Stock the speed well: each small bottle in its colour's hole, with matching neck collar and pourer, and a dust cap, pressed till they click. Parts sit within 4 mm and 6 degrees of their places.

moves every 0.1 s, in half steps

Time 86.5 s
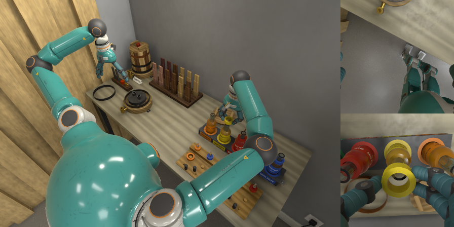C548 R562684402499600500427499569032t500475645i512525646m488524646e561634328 L424644443500600500595500469126t500575645i512426647m488426647e357614424

Re498496501
R500500500
hold
hold
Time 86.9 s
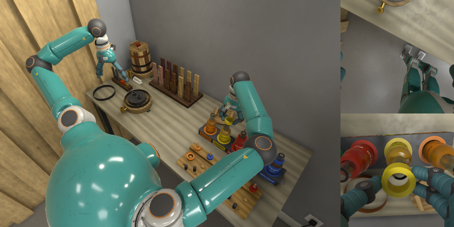C548 R562684403500600501427499569032t500475645i512525646m488524646e561633328 L424644443501600500595500469126t500575645i512426647m488426647e357614424

hold
R498504501
R497506502
R496508501
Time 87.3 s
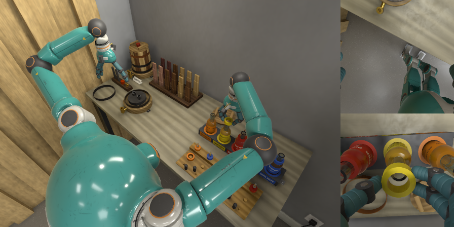C548 R562685403500600501427499569032t500475645i512525646m488524646e561634328 L424644443500600500595500469126t500575645i512426647m488426647e357614424

R496506501
R498508501
R500510500
R500514500
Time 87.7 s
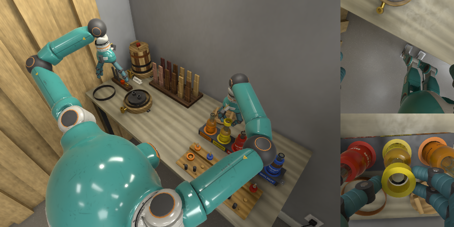C548 R561687403499600501427499569032t500475645i512525646m488524646e561635328 L424644443500600500595500469126t500575645i512426647m488426647e357614424

R500514500499500498500
R500524500
R500532500
R500540500
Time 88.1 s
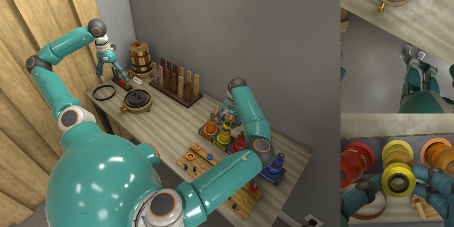C548 R561693403500600500427500569032t500475645i512525646m488524646e561637328 L424644443500600500595500469126t500575645i512426647m488426647e357614424

R500538500
R500532500
R500522500
hold
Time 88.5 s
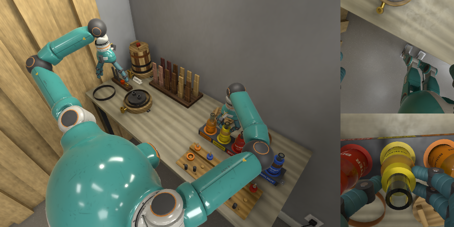C548 R561699403500600500427500569032t500475645i512525646m488524646e562641328 L424644443500600500595500469126t500575645i512426647m488426647e357614424

R500502500
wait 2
Rt500509498i500493499m500493499
R500502500t500500501i500499500m500499500
Rt500498500i500501500m500501500
Rt500497500i500503500m500503500
Rt500497500i500504500m500504500
R503498500t500492500i500508500m500508500
